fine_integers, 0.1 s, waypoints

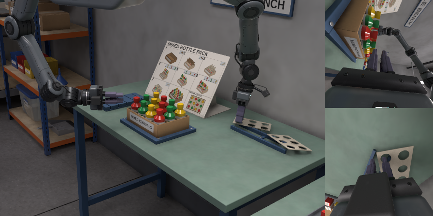R 463 -379 48, -11 6 -99, 98 16 -10, 22. L 217 62 133, 50 -87 0, 0 0 100, 14. Base. Camera -1078 -790 704, 83 42 -37, 46 -89 3
46318,-37857,4791,-19626,-22915,420,2190,21745,6158,13315,15312,4085,4120,1374,0,0,0

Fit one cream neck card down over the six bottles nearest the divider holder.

46297,-37836,4056,-19815,-22838,423,2190,21699,6226,13321,15318,4204,4205,1374,-4,11,-3
